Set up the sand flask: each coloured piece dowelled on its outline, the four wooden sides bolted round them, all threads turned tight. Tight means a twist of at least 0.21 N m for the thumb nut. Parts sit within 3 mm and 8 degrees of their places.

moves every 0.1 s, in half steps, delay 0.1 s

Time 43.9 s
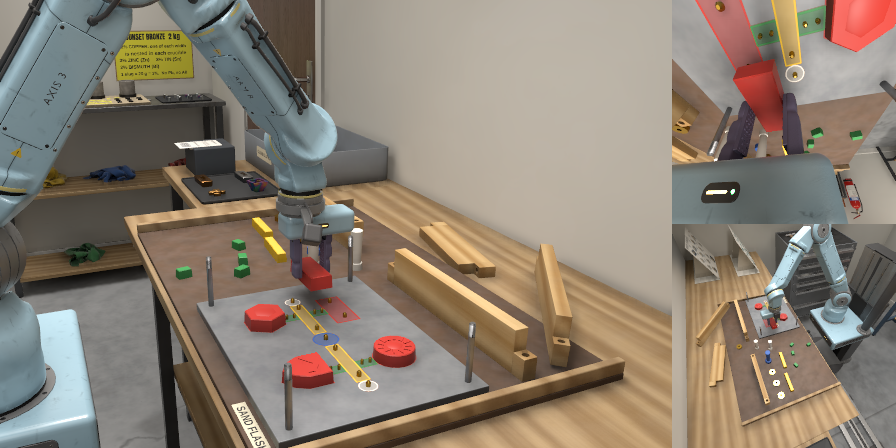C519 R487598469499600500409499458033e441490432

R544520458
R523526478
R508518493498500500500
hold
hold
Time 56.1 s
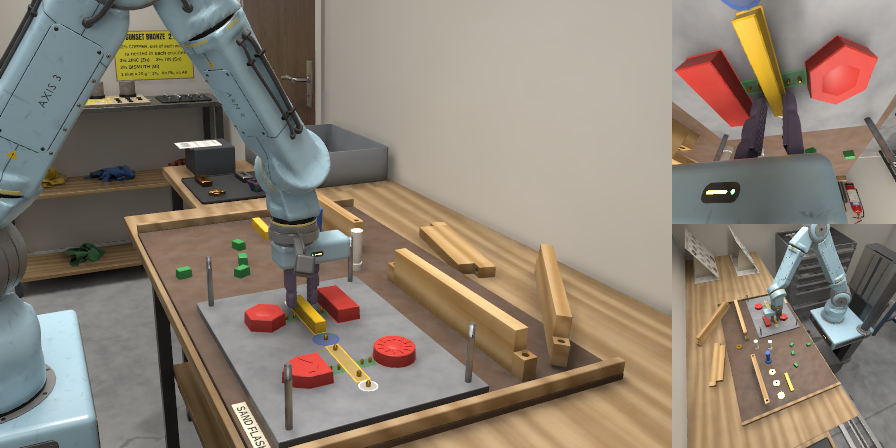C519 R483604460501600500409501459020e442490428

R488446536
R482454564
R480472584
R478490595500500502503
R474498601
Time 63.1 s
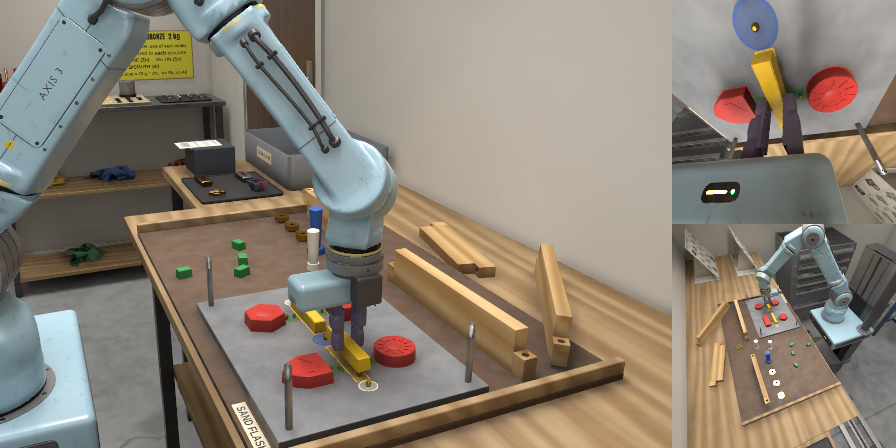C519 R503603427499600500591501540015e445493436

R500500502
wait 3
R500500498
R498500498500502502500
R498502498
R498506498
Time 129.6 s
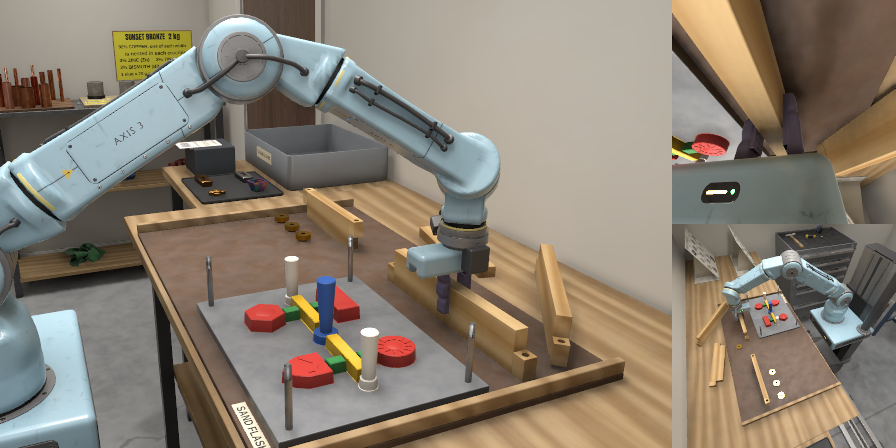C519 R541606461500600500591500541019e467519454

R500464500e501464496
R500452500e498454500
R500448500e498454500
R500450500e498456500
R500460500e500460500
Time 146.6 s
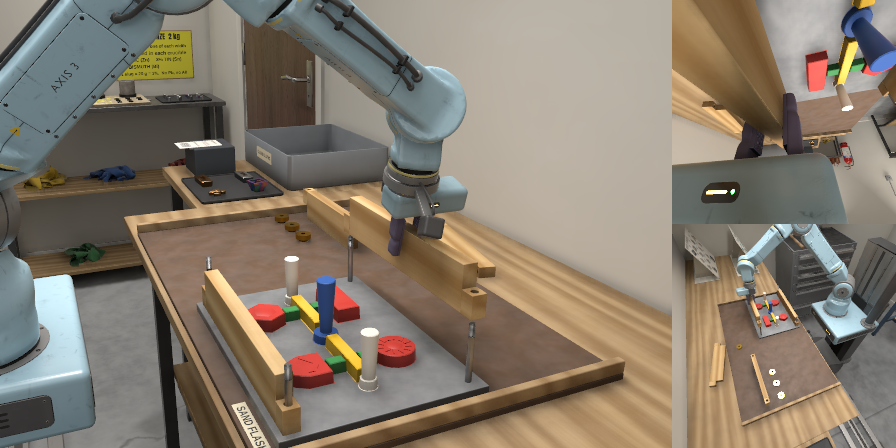C519 R518581451490597522408500460019e458490411

hold
hold
R503504497500498500500
R503506495
R503506495502498502500
hold
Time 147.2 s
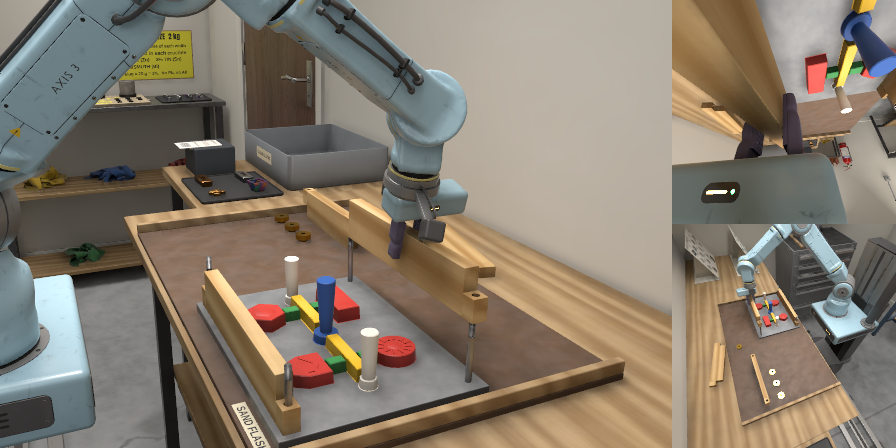C519 R518582451489597522409499459019e459491410

R500500500500500500500
hold
R500498500
hold
hold
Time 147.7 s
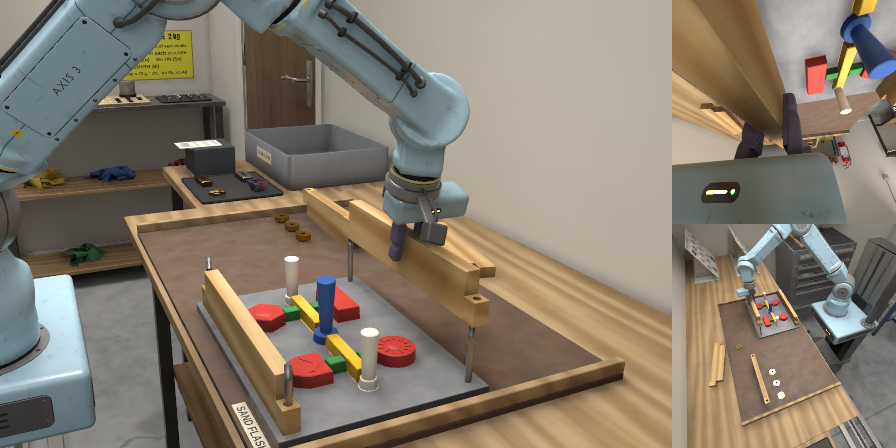C519 R518583450489597522409499459019e459491410

R500500498
R503502497
R503506497
R500508498
R500512498
R500500500
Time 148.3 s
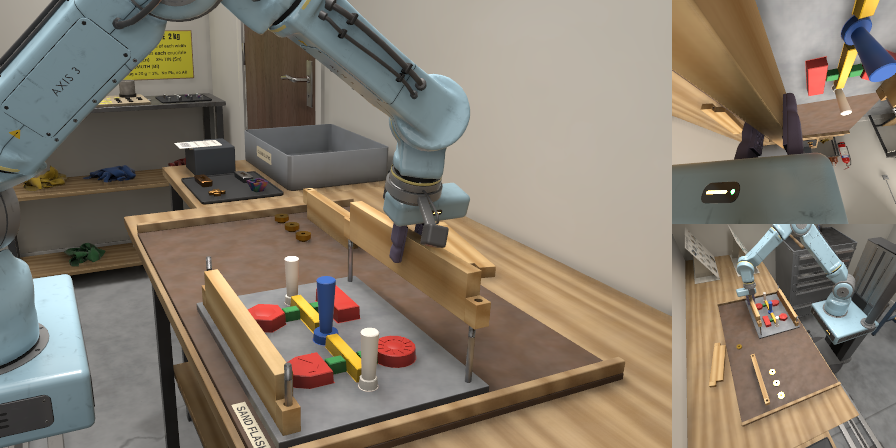C519 R518583450489597523409500459019e460492410

hold
hold
hold
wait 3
R498498498500502500500
hold
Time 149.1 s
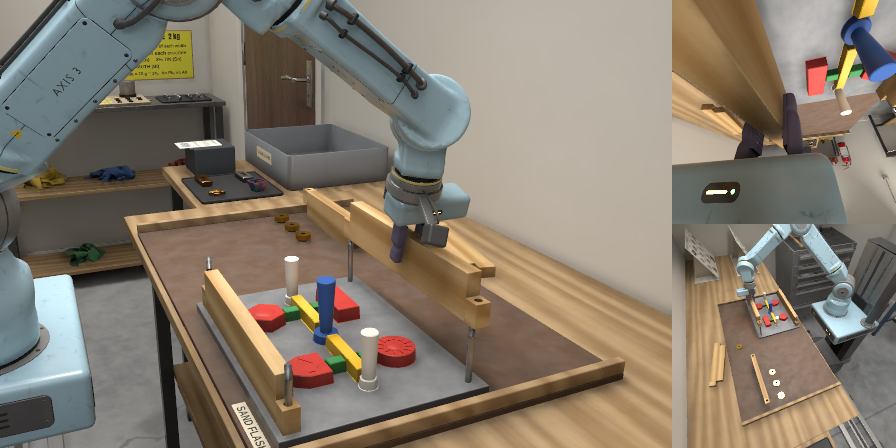C519 R518583450489597523409499459019e460492410

hold
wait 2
R500496500
hold
R500498500
hold
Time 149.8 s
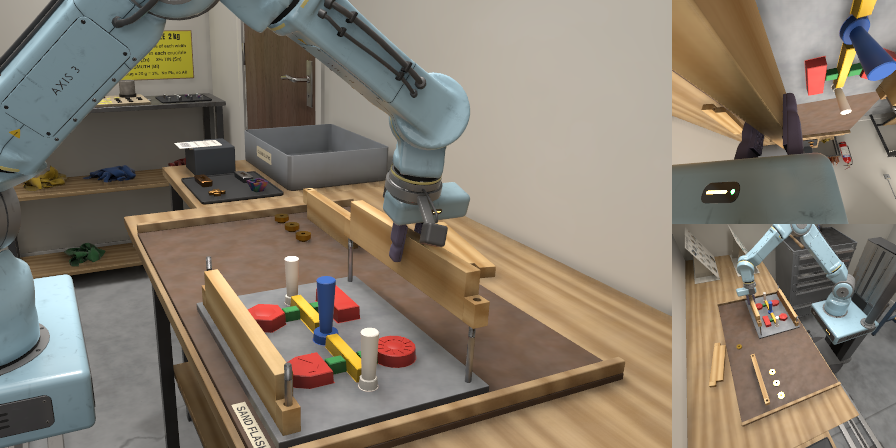C519 R518583450489597523409499460019e459491410

hold
R500500500
R500502500
R500504500
R500506500
R500510500
R500516500
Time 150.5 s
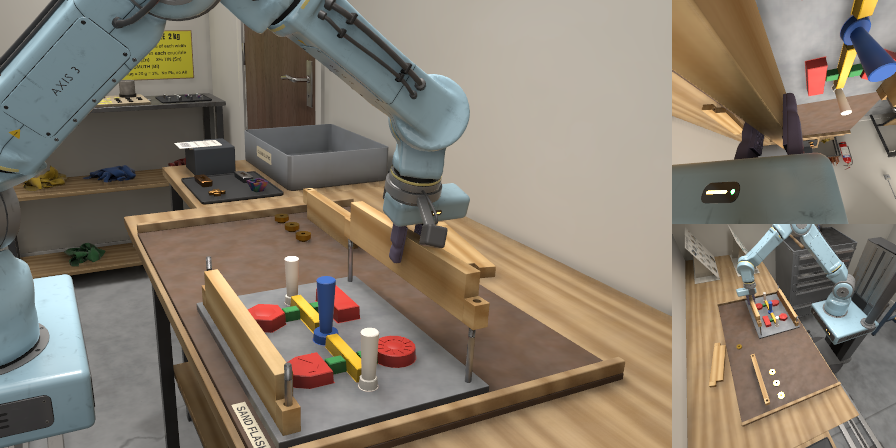C519 R518583450489597523409499460019e459491410

R500500500
hold
hold
hold
hold
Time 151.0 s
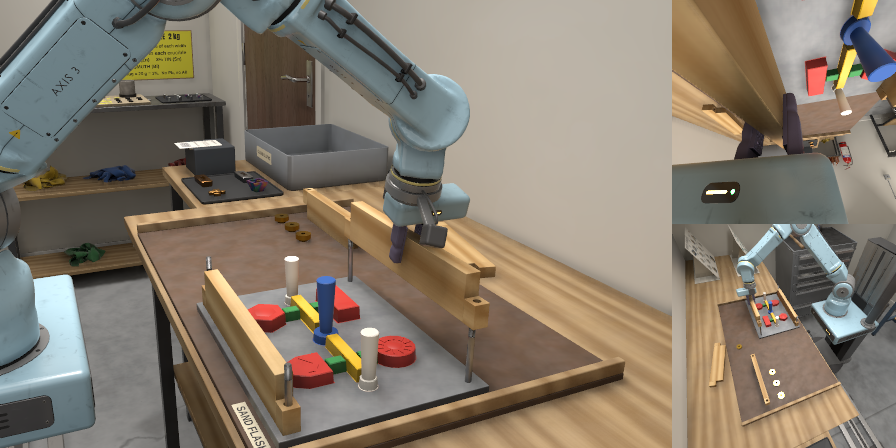C519 R518583450489597523409499460019e459491410

hold
R500498500500498500500
hold
R502496502502498502500
hold
R500498500500500500500
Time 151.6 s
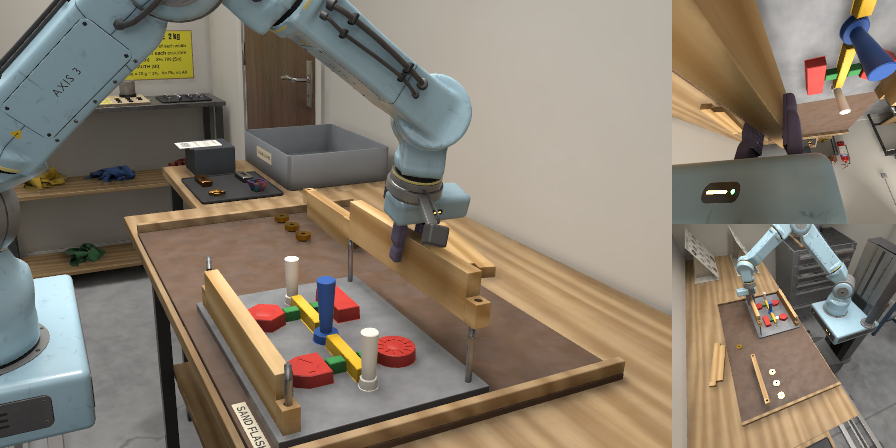C519 R518583450488597523409498458019e460492409

hold
hold
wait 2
R499500504500502500500
R499504504
R498506502
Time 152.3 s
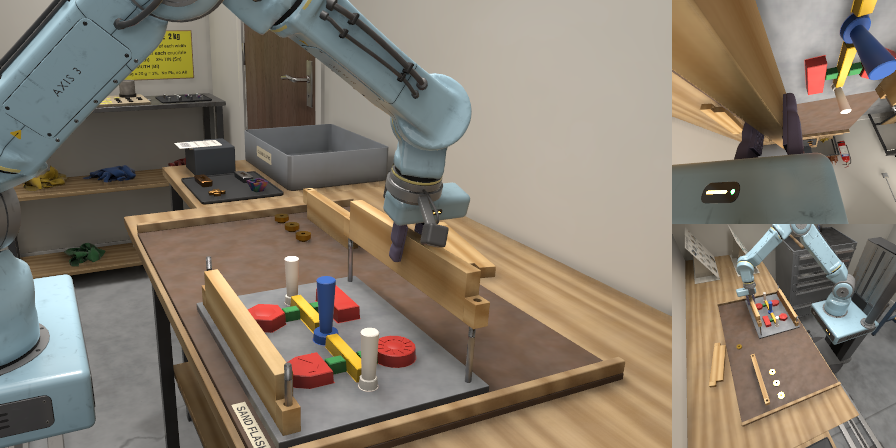C519 R518583450488597523409498459019e460492410

R498510500
R498514500
R500500500500500500500
R500500500500500502500
hold
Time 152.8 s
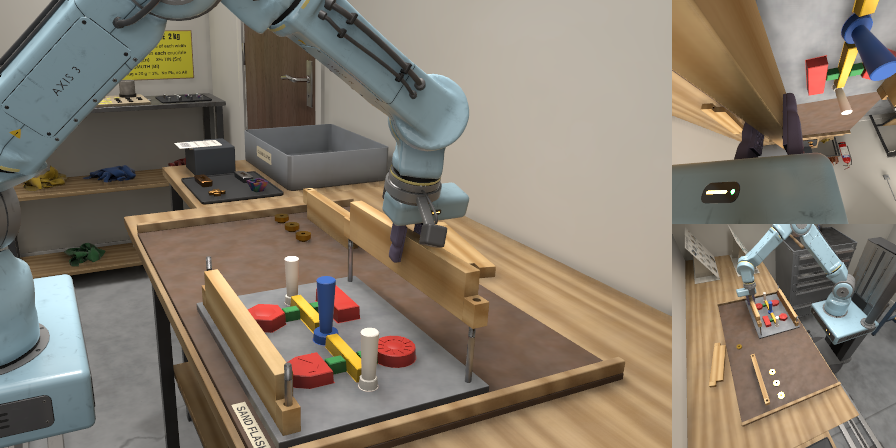C519 R518583450489597523409499459019e459491410

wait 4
R498498502
hold
R498498502
hold
R500496500
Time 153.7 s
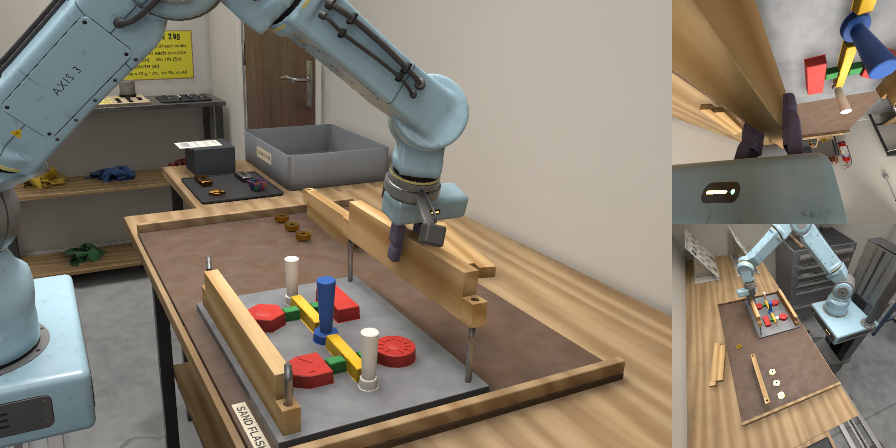C519 R518583451488597523409499459019e459491410

hold
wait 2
R502500500
R504500499
R504504499
R502506500
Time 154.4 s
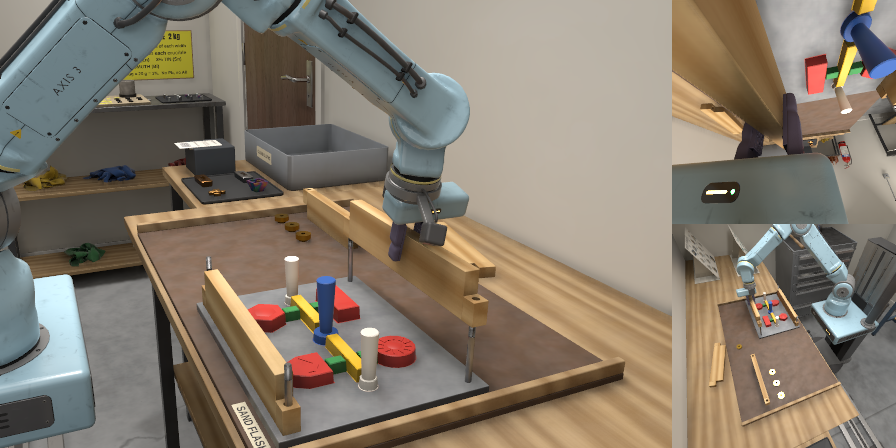C519 R518583450488597523409499459019e460491410

R500510500
R500514500
R500500500
hold
hold
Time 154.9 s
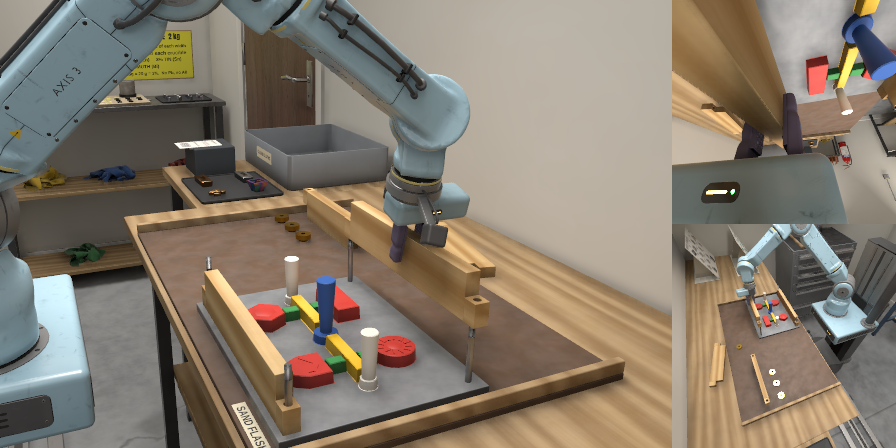C519 R518583450489597523409499459019e460492410

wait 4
R500498500502500500500
hold
hold
hold
R500496500
hold
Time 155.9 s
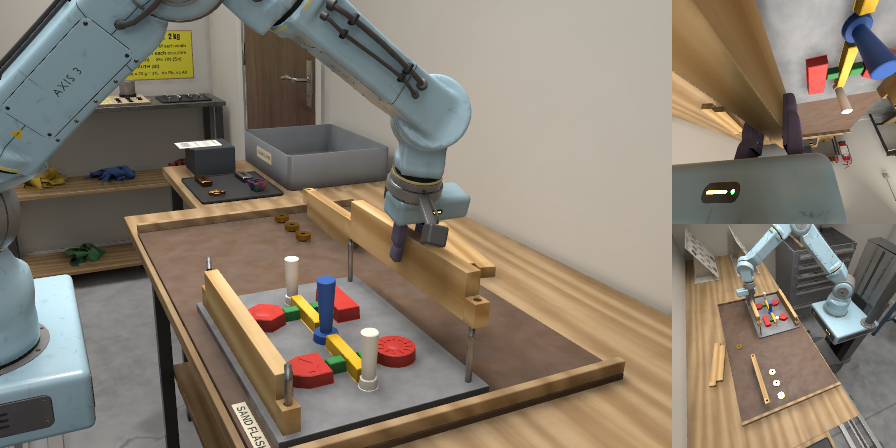C519 R518583450488597523409499459019e460492410

hold
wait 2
R496500499
R494502501
R496506501
R498510500
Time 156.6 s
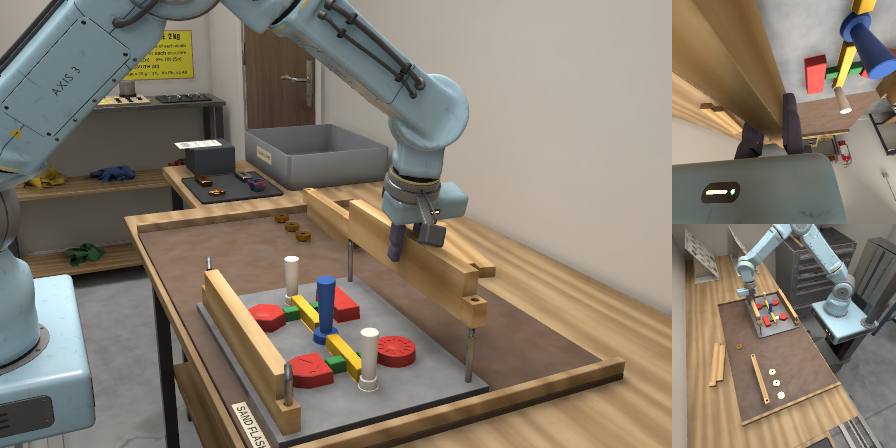C519 R517583450488597523409499459019e459491410

R500512498
R500508498
R500504498
hold
hold
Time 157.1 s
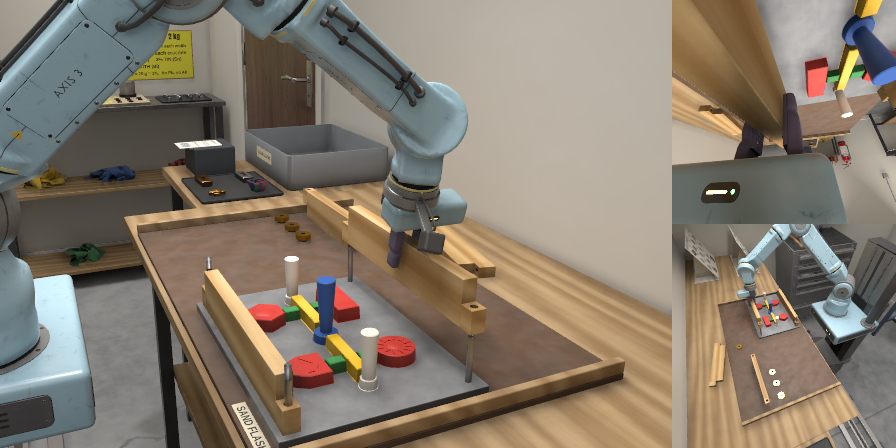C519 R517585451488597523409499459019e460492409

hold
hold
R501498494
R502496492500500502500
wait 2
R499492494
R499488494
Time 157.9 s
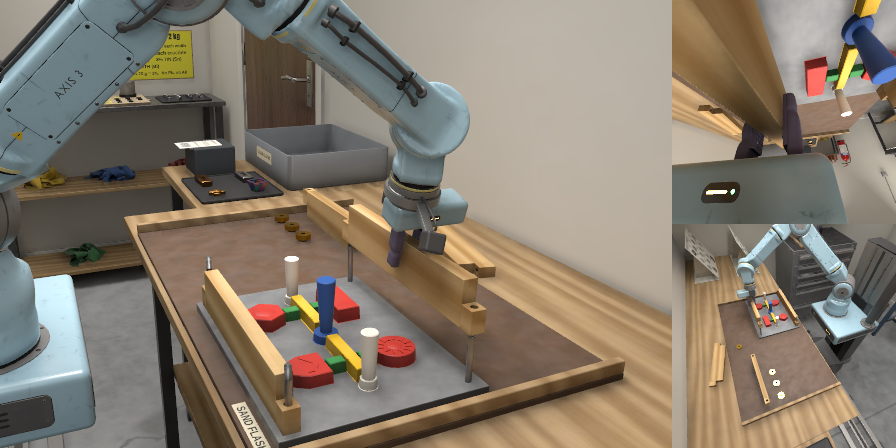C519 R517585451488596524409498459019e460492409

R499486494
R501488494498500500500
hold
hold
hold
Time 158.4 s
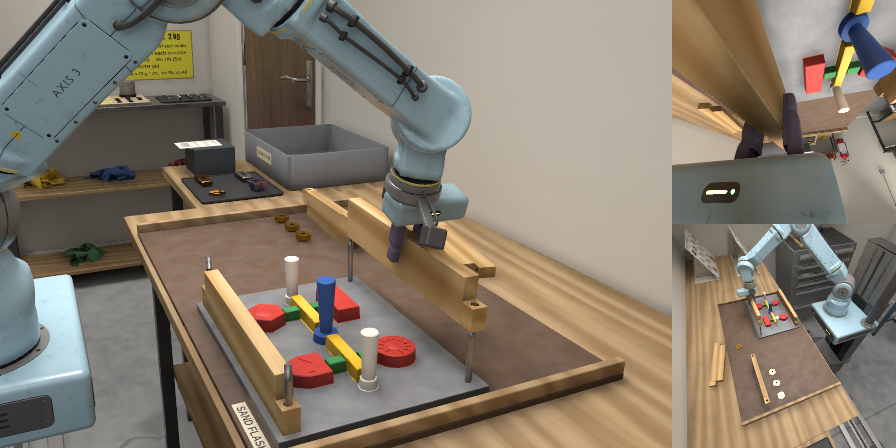C519 R517583450487596524409498458019e460492409

hold
R505498495493502496500
R507498495
R505500495495502497500
R503502495
R504504493
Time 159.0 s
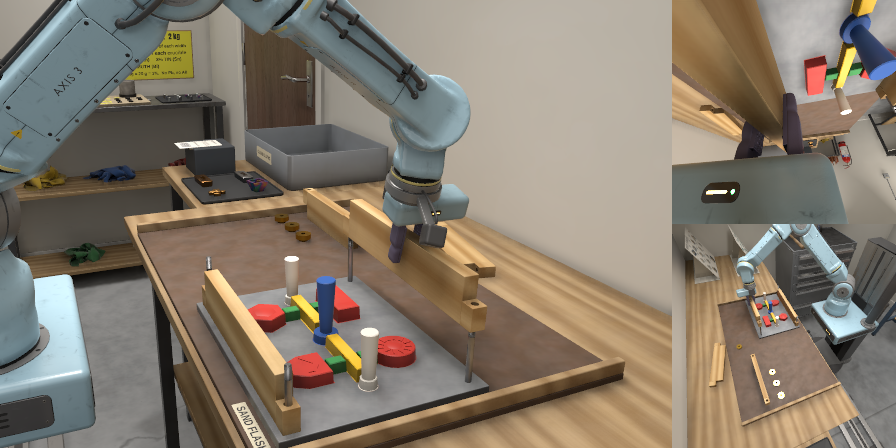C519 R518584450488597522409498459019e460492410

R504504493
hold
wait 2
R506500489
R507498485
R510498482500500500500
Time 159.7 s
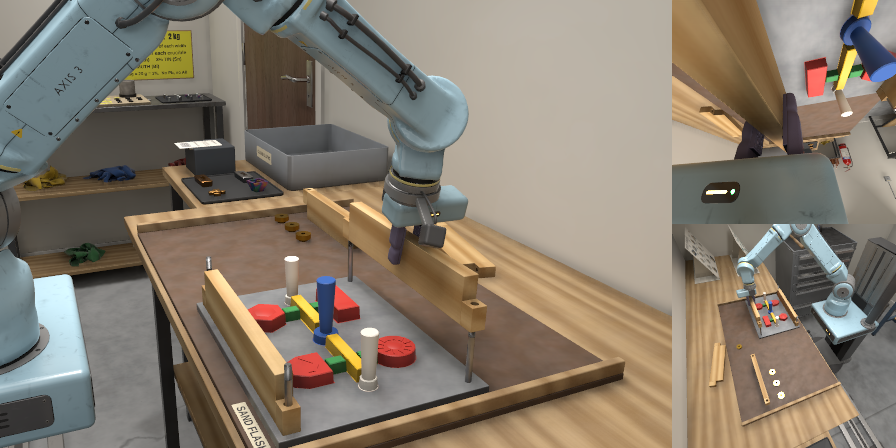C519 R518584450488597521409498459019e460492411

R510500480
hold
R500500498500500500500
hold
hold
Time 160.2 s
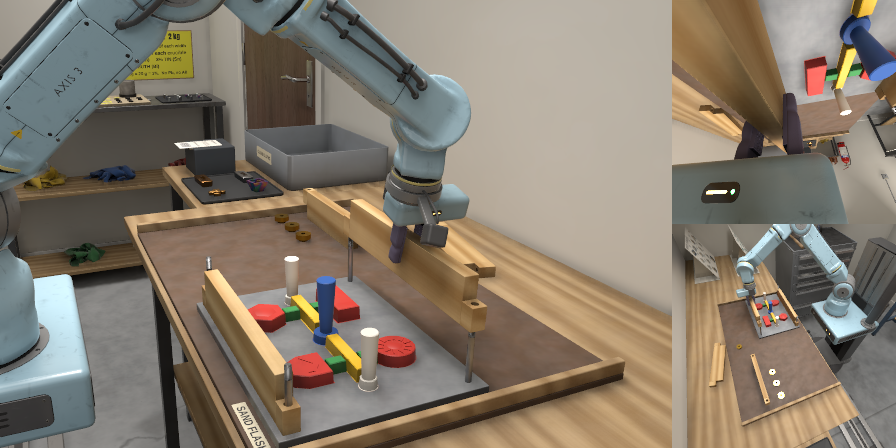C519 R518583450488597522409498459019e460492410

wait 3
R503498497
R502498500
R499500504498500498500
R496500507497500497500
R496498507
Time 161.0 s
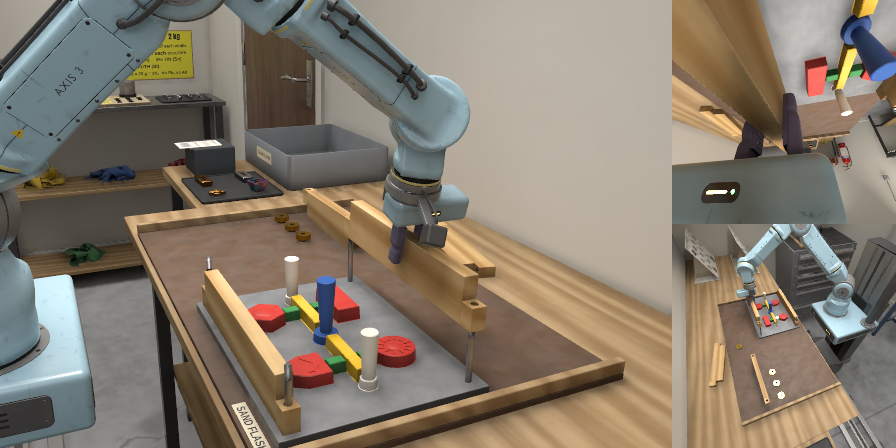C519 R518584451488597521409498459019e460492411

R499500506
R499502504
R499502504
hold
hold
hold
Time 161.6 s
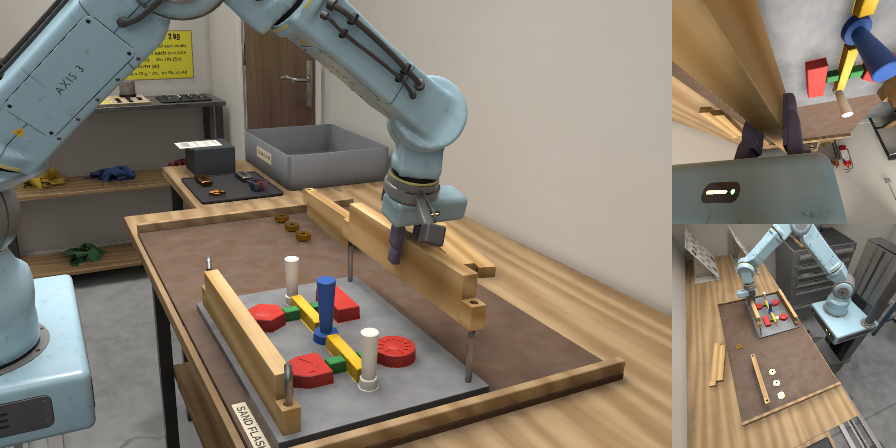C519 R518584451489597520409498459019e460491412

R499504504
R500508502503498503500
R502510500
R502508500503500503500
R500508500
R500510500
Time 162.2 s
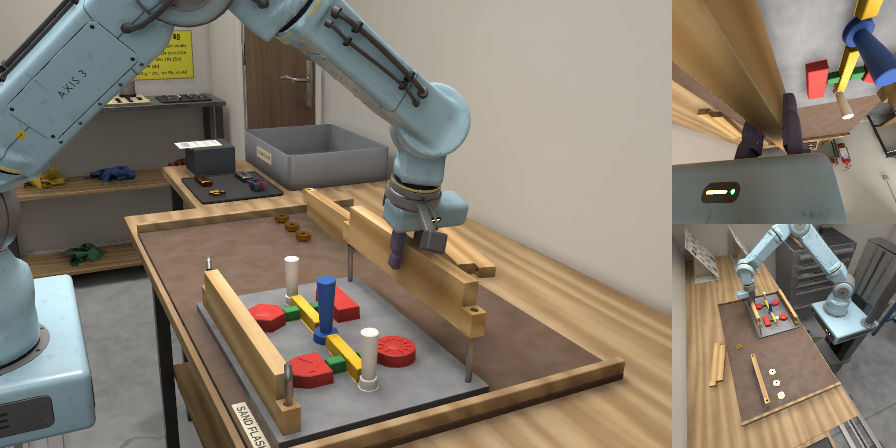C519 R518586451487597521409497459019e461493411

R500508500
R500508500
R500508500
R500508500
R500506500
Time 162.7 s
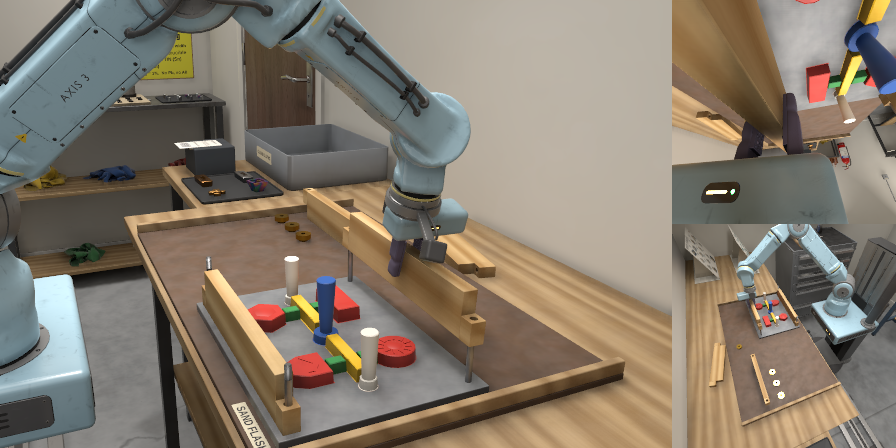C519 R518589451487597522409497459019e462494411

R502504500
hold
hold
R500514500500500498500
R498530500499500496500
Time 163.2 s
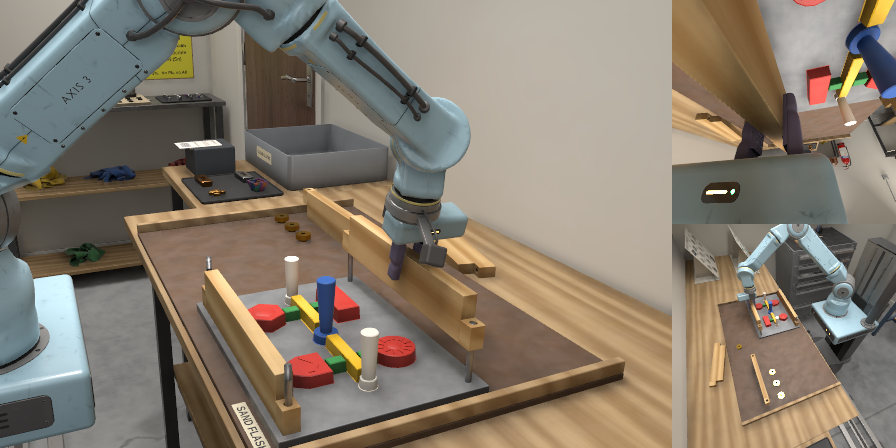C519 R518590451487597522409497459019e463495411

R498538502499500496500
R500538502499500496500
R500538500
R500532500
R500520500
